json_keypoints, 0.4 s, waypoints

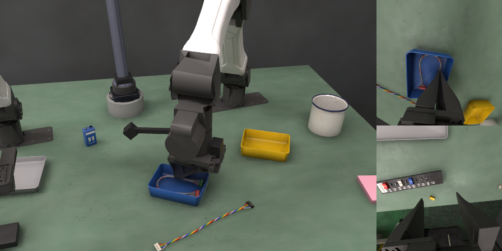R 400 -296 977, 2 6 -100, 3 100 6, 75. L 341 43 873, -10 6 -99, -79 60 11, 2. Camera 951 -144 1408, -79 27 -54, 32 95 0
{"right": {"points": [396.8, -303.2, 1097.0, 398.2, -343.7, 974.5, 401.3, -248.9, 979.9]}, "left": {"points": [352.7, 35.4, 992.1, 332.3, 49.3, 874.2, 349.9, 36.0, 871.6]}}

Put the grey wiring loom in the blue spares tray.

{"right": {"points": [396.8, -303.0, 1096.9, 398.1, -343.6, 974.4, 401.2, -248.8, 979.9]}, "left": {"points": [353.3, 34.8, 990.2, 334.9, 47.4, 871.8, 350.7, 35.3, 869.8]}}
